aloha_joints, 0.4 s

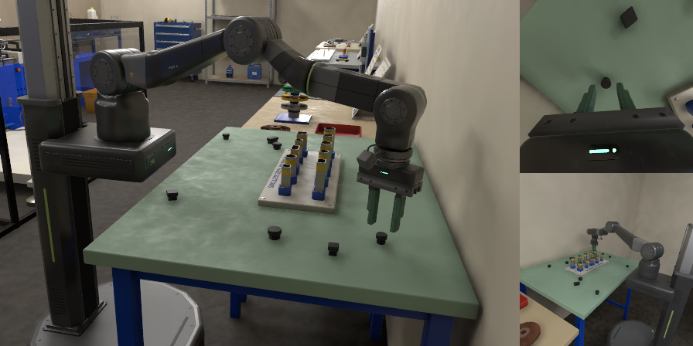R joints 21 82 15 0 83 -80, 760 -333 47, 0 0 -100, -86 51 0, 38. Torso joints 497. Base. Camera 664 -1194 431, -16 93 -33, 98 18 3
[0.360, 1.435, 0.255, 0.000, 1.452, -1.398, 0.34, 0.497, 0.000, 0.000, 0.000]

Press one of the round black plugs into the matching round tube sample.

[0.361, 1.463, 0.252, 0.000, 1.427, -1.390, 0.34, 0.497, 0.000, 0.000, 0.000]
